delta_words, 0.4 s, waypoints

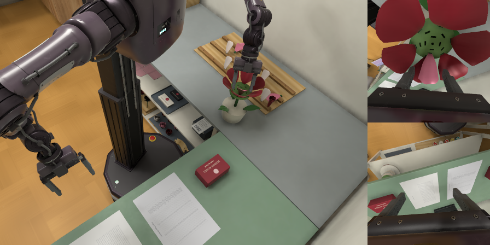R -291 860 366, 36 91 -22, 82 -19 54, 110. L 317 826 801, -5 89 -46, 98 -4 -18, 63. Base. Camera 1822, 6 81 59, 100 -8 0

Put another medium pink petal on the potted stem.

R down 1 near 1 tipaway 0 L up 8 away 4 tipaway 0 open 6 B500500500
